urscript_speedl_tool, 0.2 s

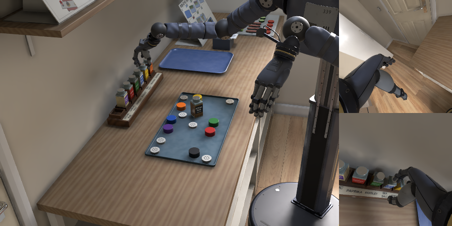R -184 842 1741, 0 100 0, -79 0 61, 50, tips 15 15 124, 24 79 125, 6 80 125, -10 41 65, -22 40 58. L 241 617 980, 0 100 0, 72 0 70, 96, tips 15 12 123, 21 -106 124, 4 -106 125, -13 -107 122, -28 -104 102. Base. Camera 1882, -4 54 84, 100 7 0

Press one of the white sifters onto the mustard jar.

speedl(in_tool([0.132, -0.190, 0.005, -0.03, -0.01, -0.52]), a=5) # right
rq_move(122) # right
set_thumb([0.000, 0.000, 0.000]) # right
set_index([0.000, 0.000, 0.000]) # right
set_middle([0.000, 0.000, 0.000]) # right
set_ring([0.000, -0.006, 0.004]) # right
set_little([0.000, 0.000, 0.000]) # right
speedl(in_tool([0.000, 0.000, 0.000, 0.00, 0.00, 0.00]), a=5) # left
rq_move(0) # left
set_thumb([0.000, 0.000, 0.000]) # left
set_index([0.000, 0.000, 0.000]) # left
set_middle([0.000, 0.000, 0.000]) # left
set_ring([0.000, 0.000, 0.000]) # left
set_little([0.000, 0.000, 0.000]) # left
set_base([0.000, 0.000, 0.00])
